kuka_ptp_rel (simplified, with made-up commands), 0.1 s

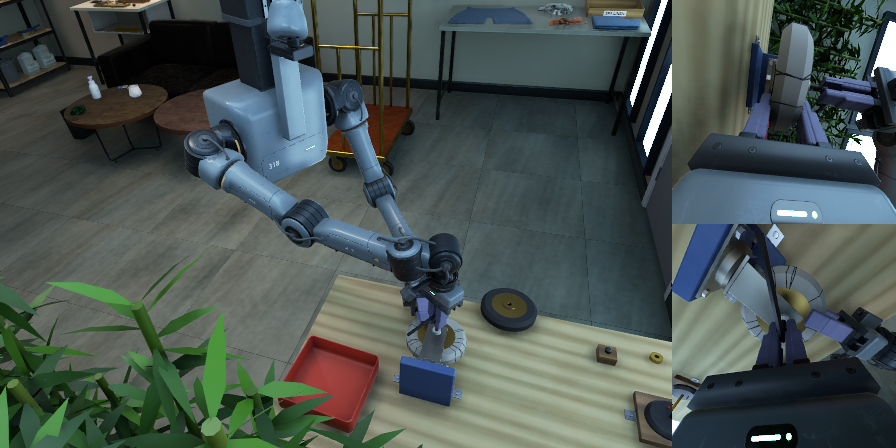R joints 64 -14 0 35 -32 -101 -40, 683 -51 138, 0 0 -100, -99 11 0, 11. L joints 17 8 -31 77 -13 5 -76, 636 -36 70, 75 -66 0, 0 0 100, 38. Torso joints 436. Base. Camera 1129 -689 1014, -62 50 -60, 66 75 -7

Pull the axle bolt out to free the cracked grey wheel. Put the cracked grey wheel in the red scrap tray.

R: PTP_REL {A1 0.40, A2 -0.25, A3 0.67, A4 0.56, A5 -0.17, A6 -1.13, A7 0.05}
R: GRIP(0.0)
L: GRIP(27.9)
